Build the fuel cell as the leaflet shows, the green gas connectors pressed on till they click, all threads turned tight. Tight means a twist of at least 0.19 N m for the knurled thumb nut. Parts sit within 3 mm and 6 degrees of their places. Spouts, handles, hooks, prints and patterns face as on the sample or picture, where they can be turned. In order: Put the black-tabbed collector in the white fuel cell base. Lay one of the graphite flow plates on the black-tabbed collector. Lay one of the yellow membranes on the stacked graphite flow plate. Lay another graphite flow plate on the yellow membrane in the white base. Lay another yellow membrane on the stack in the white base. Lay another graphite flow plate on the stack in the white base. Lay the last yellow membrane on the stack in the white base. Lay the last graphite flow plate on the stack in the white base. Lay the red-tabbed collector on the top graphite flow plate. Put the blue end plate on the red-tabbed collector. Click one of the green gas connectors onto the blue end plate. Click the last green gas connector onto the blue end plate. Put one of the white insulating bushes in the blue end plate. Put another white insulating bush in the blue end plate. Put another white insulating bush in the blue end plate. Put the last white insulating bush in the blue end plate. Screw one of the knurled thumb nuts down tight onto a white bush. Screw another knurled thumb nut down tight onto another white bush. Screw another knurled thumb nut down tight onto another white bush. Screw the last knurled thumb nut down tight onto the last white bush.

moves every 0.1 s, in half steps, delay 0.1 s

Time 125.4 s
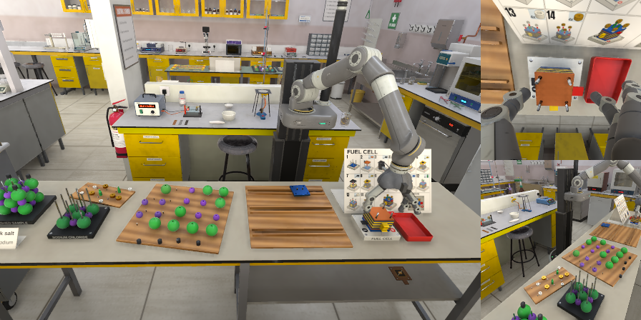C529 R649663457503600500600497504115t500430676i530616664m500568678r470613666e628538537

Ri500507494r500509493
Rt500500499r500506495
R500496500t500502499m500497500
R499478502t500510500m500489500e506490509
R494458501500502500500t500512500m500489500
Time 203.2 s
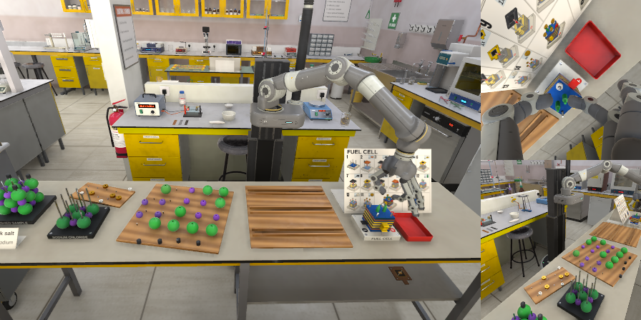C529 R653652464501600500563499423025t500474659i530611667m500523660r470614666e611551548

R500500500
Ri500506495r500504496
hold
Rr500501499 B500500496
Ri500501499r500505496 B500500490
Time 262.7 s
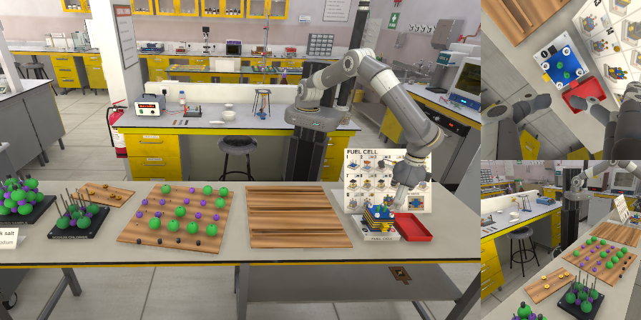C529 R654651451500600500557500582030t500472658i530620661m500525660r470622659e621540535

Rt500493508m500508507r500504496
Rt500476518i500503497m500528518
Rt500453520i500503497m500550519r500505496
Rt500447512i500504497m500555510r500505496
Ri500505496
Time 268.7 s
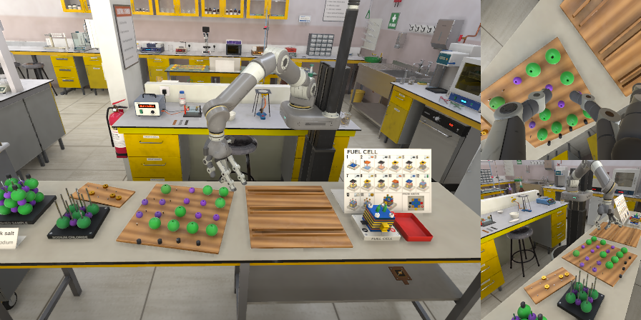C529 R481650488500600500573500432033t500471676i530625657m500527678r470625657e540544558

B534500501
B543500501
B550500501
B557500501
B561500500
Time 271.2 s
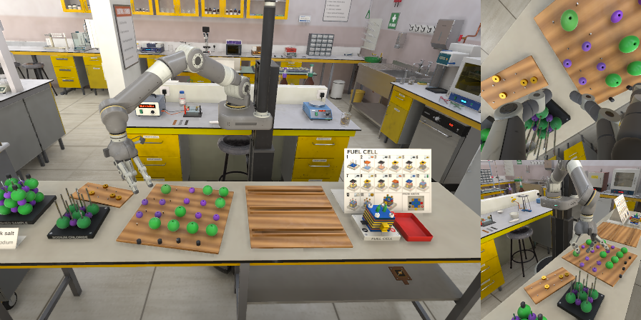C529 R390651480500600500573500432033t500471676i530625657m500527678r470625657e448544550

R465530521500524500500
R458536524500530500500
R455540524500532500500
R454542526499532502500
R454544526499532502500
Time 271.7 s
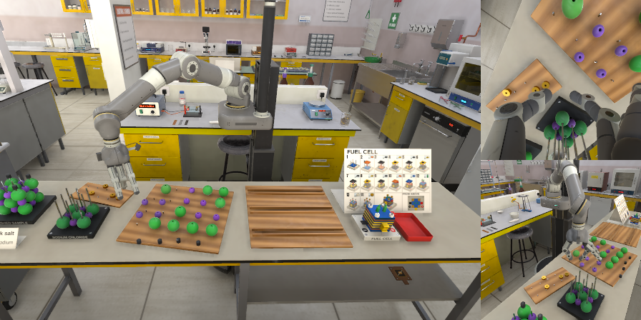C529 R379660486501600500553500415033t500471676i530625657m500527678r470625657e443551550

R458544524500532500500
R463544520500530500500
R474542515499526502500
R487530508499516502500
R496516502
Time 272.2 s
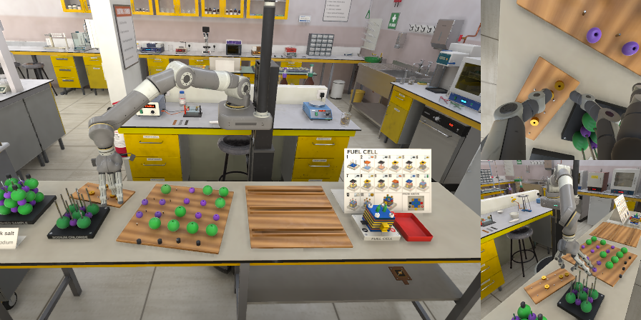C529 R369672491500600500527500404033t500471676i530625657m500527678r470625657e437561550

R499508502
R500504500500500500500
hold
hold
hold
R502514504
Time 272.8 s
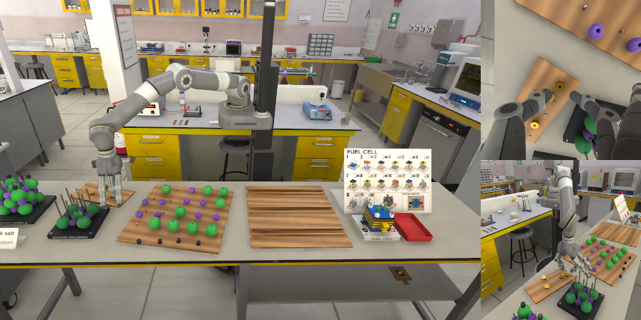C529 R369674491500600500526500404033t500471676i530625657m500527678r470625657e436563550

R502528504
R502534501
R500532500
R500524500
R500514500
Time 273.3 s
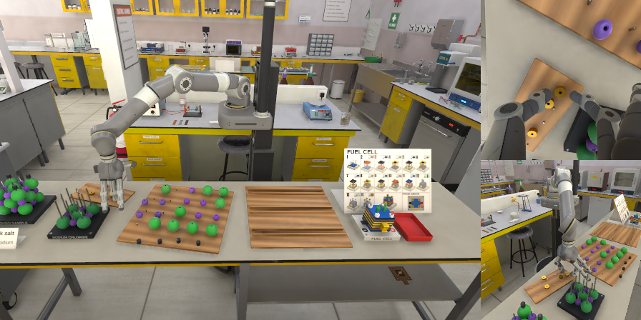C529 R369681491500600500526500404033t500471676i530625657m500527678r470625657e435567550

R500506500
hold
hold
Rt500506500m500495500
hold
Rm500495500
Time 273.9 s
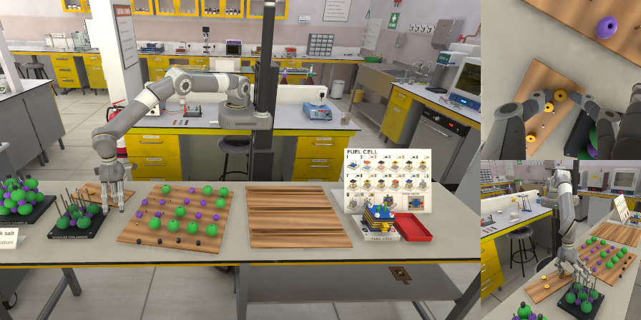C529 R369683491500600500526500404031t500472676i530625657m500526678r470625657e435568550

Rt500506500m500495500
Rt500506500m500495500
Rt500501500m500499500
Rt500503498i500498501m500495498r500498501
Rt500506497i500494505m500490496r500493506
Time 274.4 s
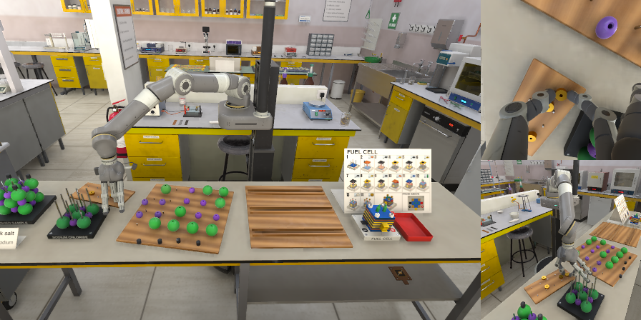C529 R369683491500600500526500404021t500478677i530625657m500522679r470625657e435568550

Rt500508497i500493506m500487495r500493506
Ri500492506m500488496r500492506
R500494500i500492506r500492506
R500486500i500492506r500492506
R502468501i500492505r500492505
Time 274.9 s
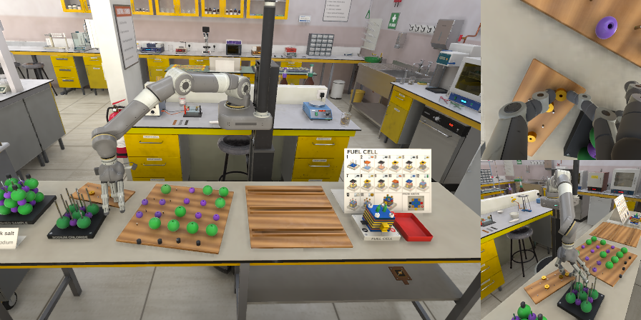C529 R369683491500600500526500404019t500478676i530615664m500520678r470615664e435568550

R503446500500496500500i500492505r500492505
R510424497500490500500i500492505r500492505
R521408495500486500500i500492505r500492505
R530400493500484500500i500492505r500492504e534430505
R534404491501484498500i500493504r500493504
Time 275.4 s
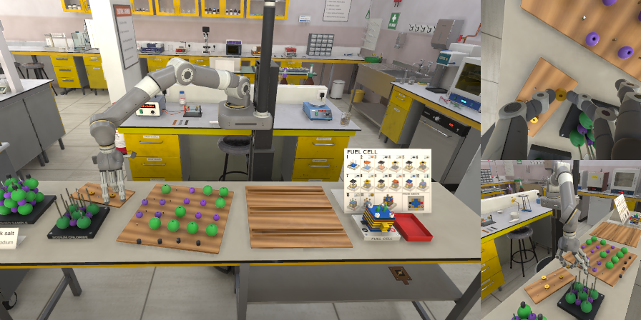C529 R372666491500600500533500406019t500478676i530604672m500520678r470603672e438556552

R532420491501486498500
R522442494503490500500r500496502
R512466497503494500500
R505488496
hold
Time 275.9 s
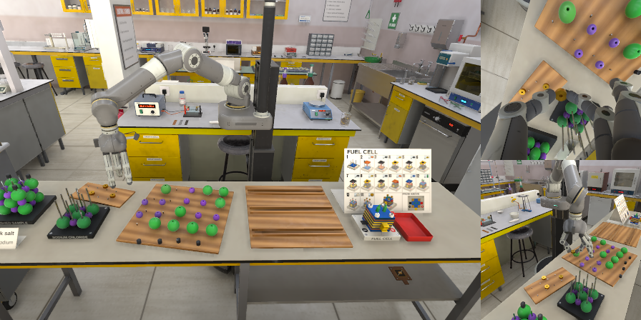C529 R379647489500600500543500410019t500478676i530597676m500520678r470595676e445543553

R499500502
hold
hold
B499500500
B492500501
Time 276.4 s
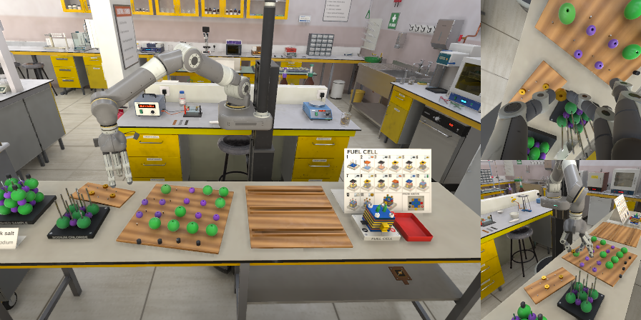C529 R379647489500600500544500410019t500478676i530597676m500520678r470595677e445543553

B478500504
B463500507
B452500508
B446500509
B445499510
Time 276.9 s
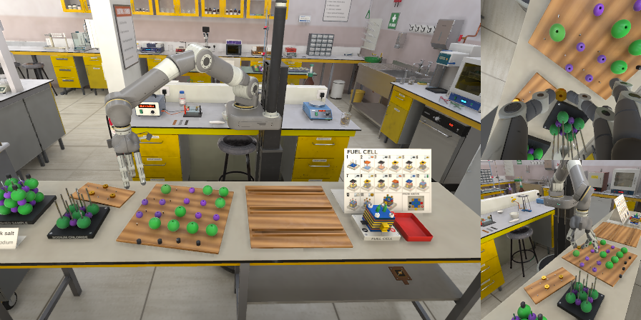C529 R396647488500600500545500411019t500478676i530597676m500520678r470595677e461544553

B449499509
B459500506
B472500503
R493502502498500499500 B487500503
B497500504
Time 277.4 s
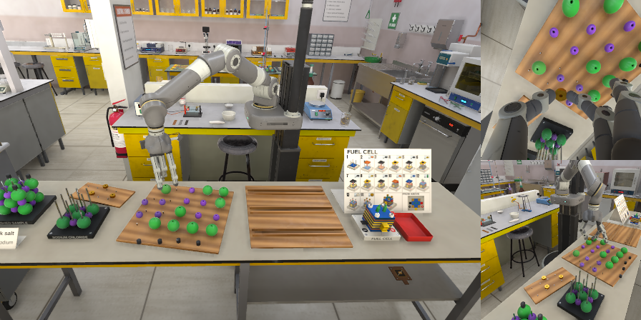C529 R425646487499600500547501412019t500478676i530597676m500520678r470595677e488543554

B501500509
B501500517
B500500526
R504500498 B500500534
R504500498 B500500540
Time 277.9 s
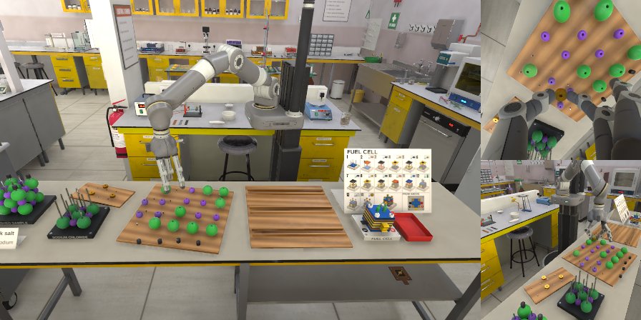C529 R432647480500600500552500415019t500478676i530597676m500520678r470595677e492543551

B500500546
B500500553
B500500559
R501498498 B500500564
B500500568
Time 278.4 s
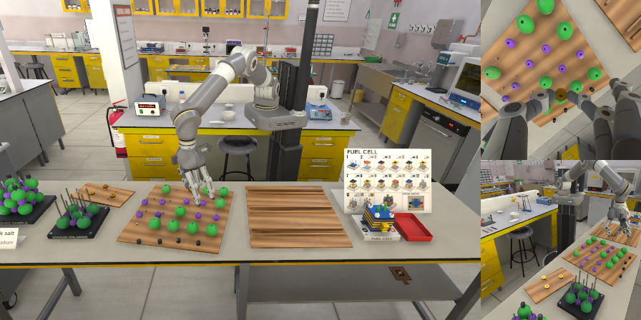C529 R462647460500600500567500426019t500478676i530597676m500520678r470595677e507543541

R502500501500498500500 B500500573
R502500501 B500500576
B500500578
B500500579
B500500580
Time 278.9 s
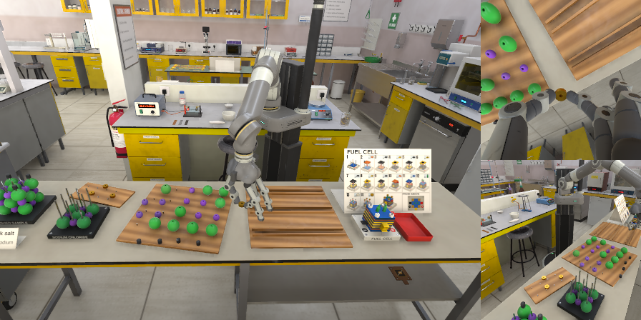C529 R513647440500600500586500449019t500478676i530597676m500520678r470595677e533543531

B500500581
B500500580
B500500579
B500500576
B500500574
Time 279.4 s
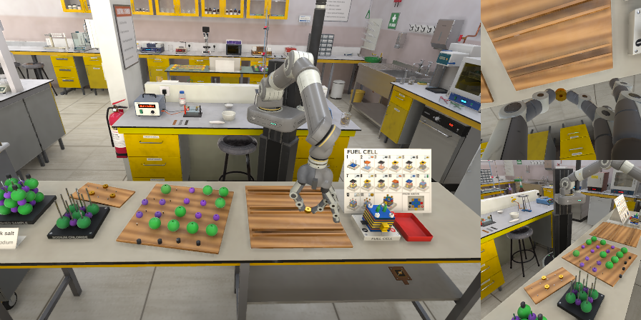C529 R572647436500600500597500478019t500478676i530597676m500520678r470595677e563543529

B500500570
B500500565
B500500560
B500500555
B500500549
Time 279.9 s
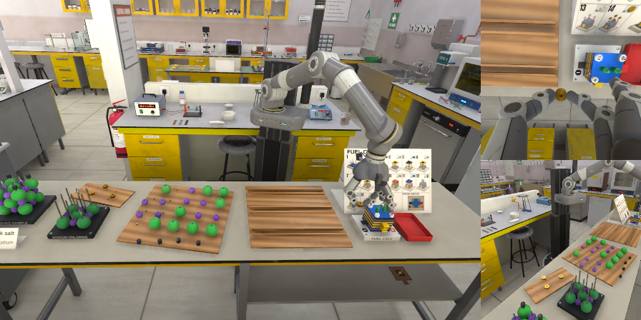C529 R621647448500600500600500504019t500478676i530597676m500520678r470595677e588543534

B500500543
R496498499 B500500535
B500500528
B500500520
R498500499 B500500512
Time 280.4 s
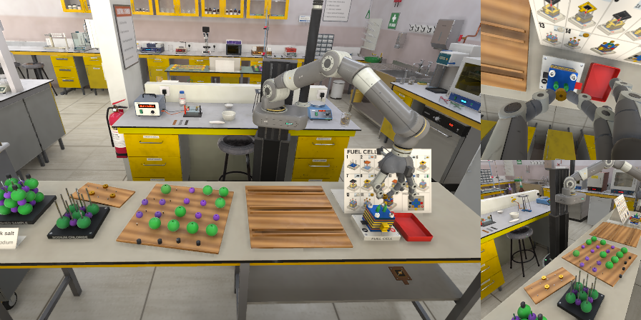C529 R647647460500600500598500519019t500478676i530597676m500520678r470595677e602543541

R497500498500502500500 B500500505
hold
hold
hold
R507508508500496500500
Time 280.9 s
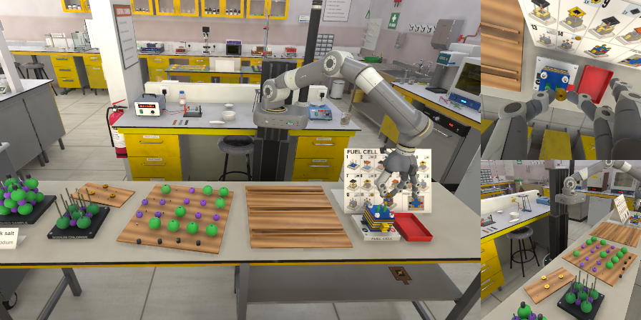C529 R650647462500600500598500521019t500478676i530597676m500520678r470595677e603543542

R511520516500494500500
R511532516500492500500
R507536510500492500500
R504528505
R500514500
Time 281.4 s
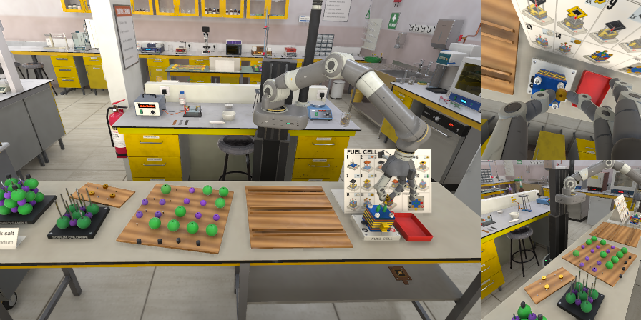C529 R653654465500600500596500527019t500478676i530597676m500520678r470595677e605545542

R500506500
hold
hold
hold
R497504500
R498510499
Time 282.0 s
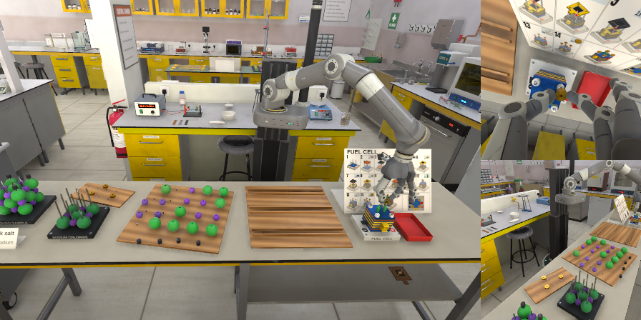C529 R653655465500600500596500526019t500478676i530597676m500520678r470595677e605546541

R500512500
R500510500
R499510502
R497508500
R500506500
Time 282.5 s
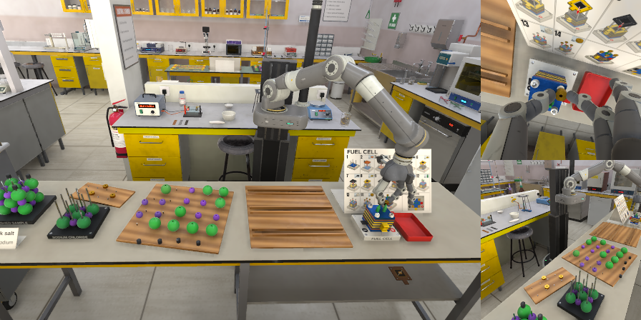C529 R653658465500600500596500526019t500478676i530597676m500520678r470595677e605547541

R500502500
hold
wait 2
R500502500500506500500
R500502500500542500500
R500502500500580500500
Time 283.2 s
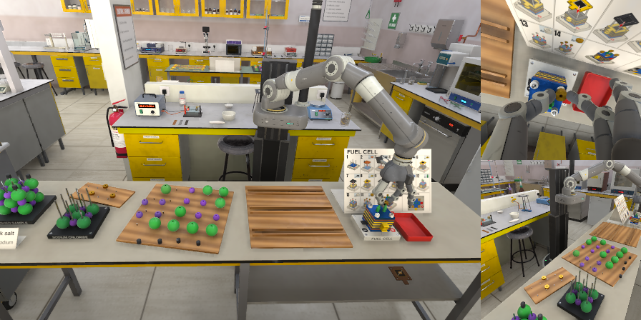C529 R652659465500600500597500525019t500478676i530597676m500520678r470595677e605548541

R500502500500596500500
R500502500500600500500
R500502500500600500500e527508520
R500502500500600500500
R500502500500600500500
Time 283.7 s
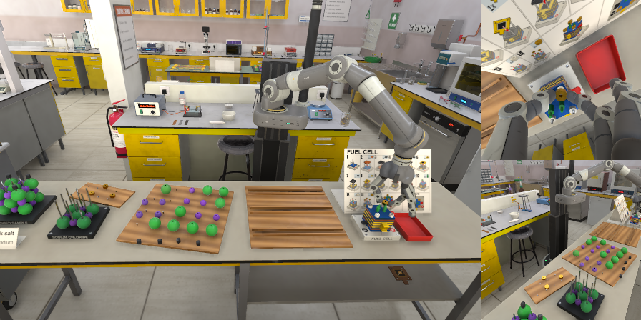C529 R652659465500600500581500442019t500478676i530597676m500520678r470595677e611549544

R500502500500594500500
R500502500500558500500
hold
hold
R499502502500500500500
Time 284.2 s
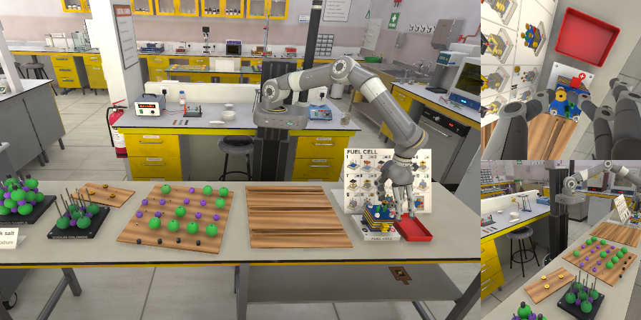C529 R653659465500600500530500405019t500478676i530597676m500520678r470595677e615551547

hold
R500502500500498500500t500506498m500491497
R500504500500486500500t500502499m500497499
R500504500500472500500t500499500m500501500
R500504500500456500500t500498500m500502500
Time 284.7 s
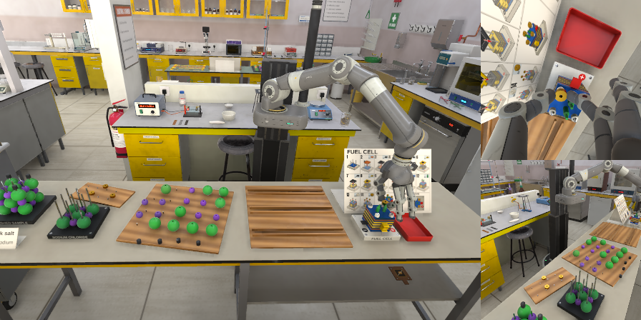C529 R653659465500600500537500407020t500478676i530597676m500521678r470595677e615550547

R497504500500444500500t500497500m500503500
R498500499500440500500
R497498500500444500500m500501500
R481500499500466500500i500509495r500510495e492492497
R474500495500488500500i500516490r500517491e494492498
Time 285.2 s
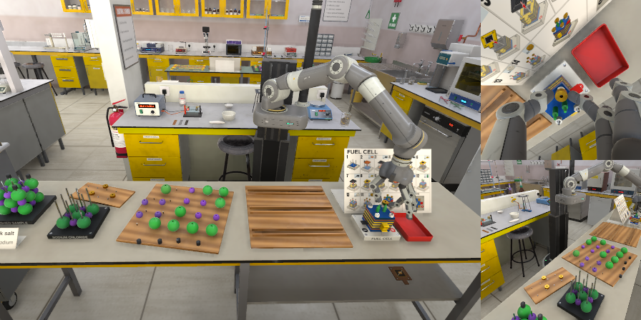C529 R652660465501600500577500436026t500475676i530597676m500524678r470595676e611549544

R497498480i500516490r500517490
R527500473i500512492m500496499r500513492
R542502491i500509494r500510493
R540502517i500508494m500499500r500509493
R546498529
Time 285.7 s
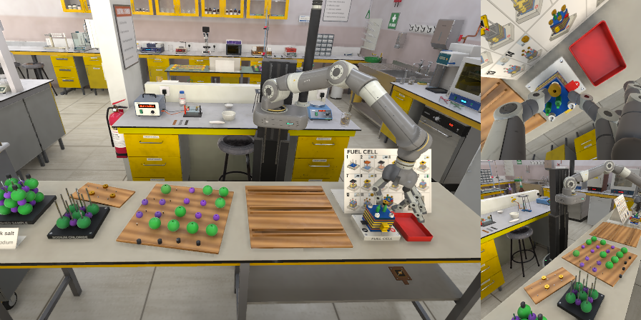C529 R654660461499600500578501438033t500468677i530617663m500524678r470617664e611554542

R545498530t500509498
R503498537t500512497r500501499
R450500548t500510498
R441496529t500502499i500502498r500502499
R467496491t500499500i500503498r500503497
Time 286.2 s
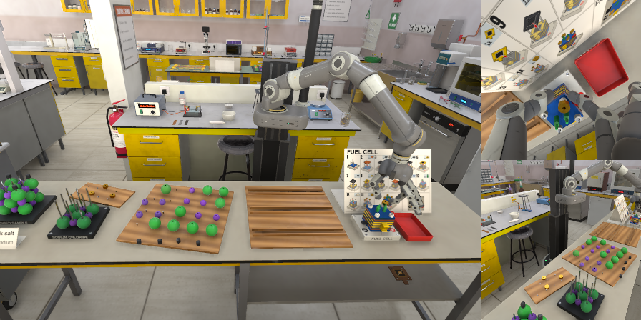C529 R653660472500600500578499438024t500476675i530621660m500523678r470621660e613545548

R483502463
R476502452t500498501
R486500452m500497499
R518500459m500492498
R540502482r500501500
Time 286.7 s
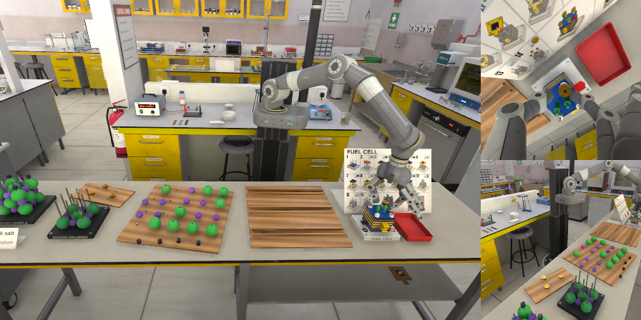C529 R650659462501600500578500438028t500474676i530624658m500526678r470623658e610548544

R542502511i500501499m500499500
R544500528t500504499
R549500528t500508498
R518500533t500512497
R464498545t500512497e495436536
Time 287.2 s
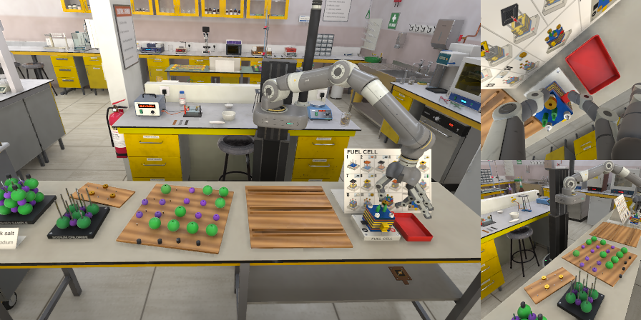C529 R660660466500600500578500438031t500469677i530625657m500523678r470624657e613554544

R437496538t500504499
R457496501t500499500
R478502469r500500499
R479504455
R481500449r500501499
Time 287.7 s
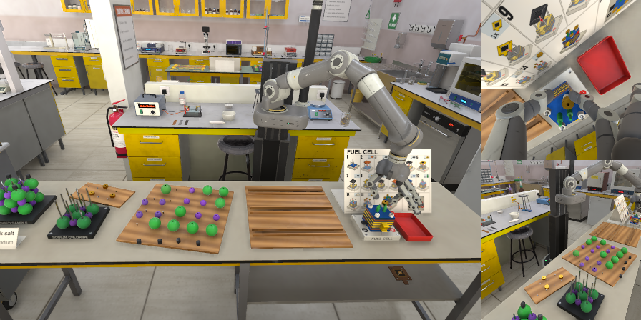C529 R652660469501600500579499439029t500475675i530625657m500528679r470623658e611544548

R506500452
R535502473m500493498
R545502503m500498499
R542500524
R547498530t500507499m500501500
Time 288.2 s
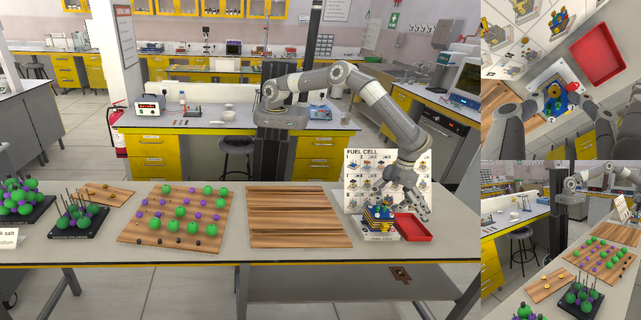C529 R654660462499600500578501438033t500466677i530625657m500523678r470625657e611554542

R531498533t500511498
R482498541t500512498
R441498543t500506499
R450496513t500501500
R475500477t500498500
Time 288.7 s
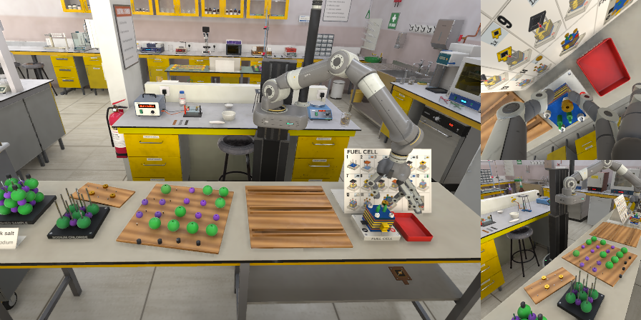C529 R652659472501600500578499438024t500476676i530625657m500524678r470625657e612544549

R482504457
R475502449
R497500453m500494499
R529500467m500492499
R546502494m500497500
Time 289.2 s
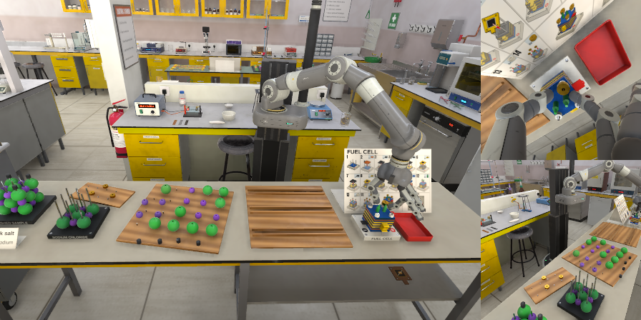C529 R651660461501600500578500438028t500474676i530625657m500525678r470625657e610550543

R540502517
R546498529t500506499m500501500
R542498531t500510498e522494524
R497498538t500512498
R447500548
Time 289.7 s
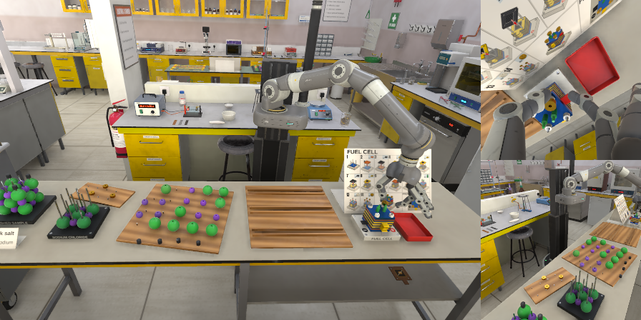C529 R660660467500600500578500438029t500472676i530625657m500524678r470625657e614553545

R442496524t500502500
R468498486t500499500
R483504463
R475502449t500498500
R487500450m500496499
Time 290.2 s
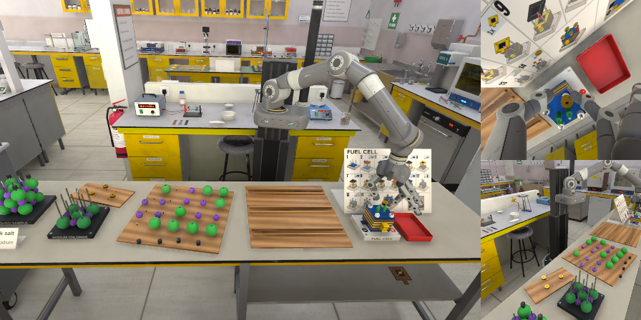C529 R651660468501600500579499439031t500475676i530625657m500530679r470625657e611545547

R520500460m500492498
R543502485m500496499
R542502514m500499500
R544498528t500504499
R546498529t500509498
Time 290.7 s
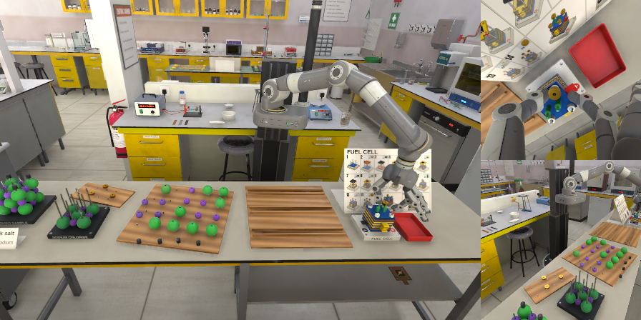C529 R655660463500600501578501438035t500466677i530625657m500523678r470625657e612554542

R512498534t500512497
R458498546t500511498
R439496535t500503499
R460498498t500499500
R491504468t500498501
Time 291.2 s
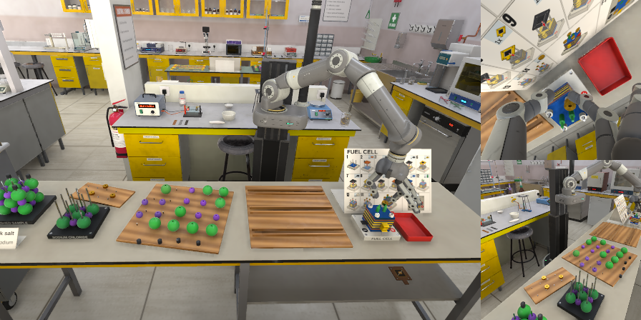C529 R651659472501600499578499438025t500476675i530625657m500524678r470625657e611543549

R506504455t500498501
R503500462
hold
hold
hold
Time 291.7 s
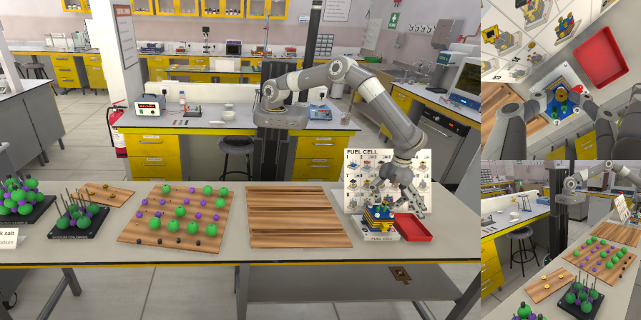C529 R652660465500600500578500438027t500474676i530625657m500524678r470625657e611549544

R501500498
R498500499
R483500500e500494503
R474500495
R496500482
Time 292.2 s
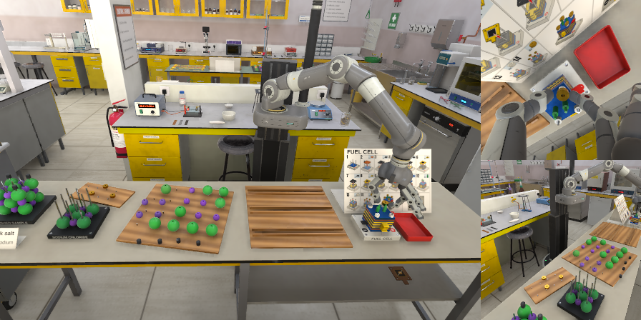C529 R651660464500600500578500438029t500474676i530625657m500526679r470625657e611549544

R526500472
R540502490
R538502516
R546498529t500506499
R543500529t500510498
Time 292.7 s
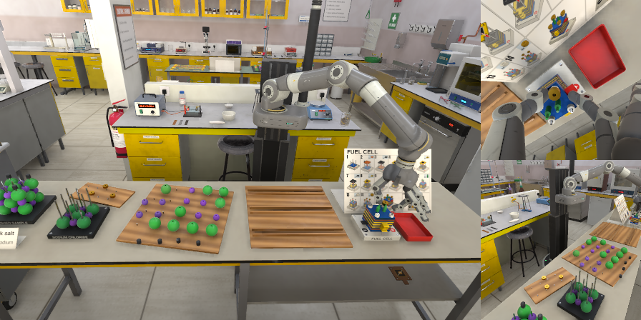C529 R655660463500600500578501438035t500465678i530625657m500524678r470625657e612554543

R503500537t500512497
R450498548t500510497
R440496528t500502499
R467498491t500499500
R485504464t500497501
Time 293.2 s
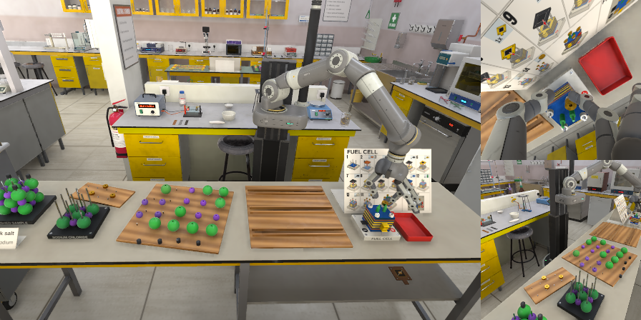C529 R651660472501600500578499438025t500476675i530625657m500525678r470625657e611544549

R476502452
R486500452
R518500459m500492498
R542502484
R543502512m500499500
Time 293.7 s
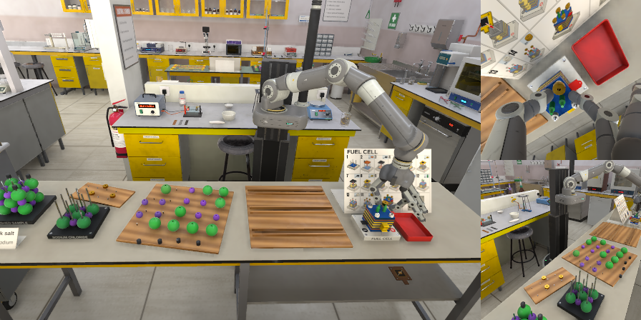C529 R652660460500600500578500438028t500473676i530625657m500524678r470625657e610552542

R544498528t500504499
R549498528t500508498
R516500532t500512497
R464500545t500512497e497436535
R439496539t500504499
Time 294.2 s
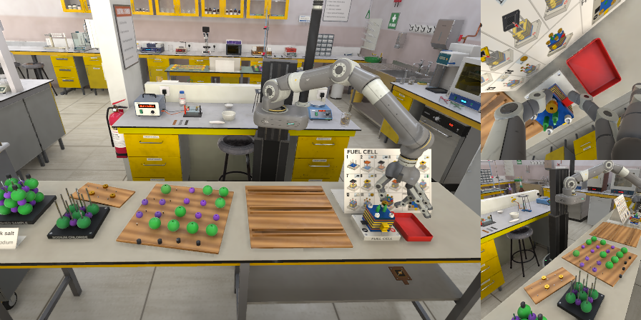C529 R658661468500600500578500438027t500474676i530625657m500524678r470625657e614552545

R456496502t500499500
R478502469
R480504453t500498501
R479500447
R504500454
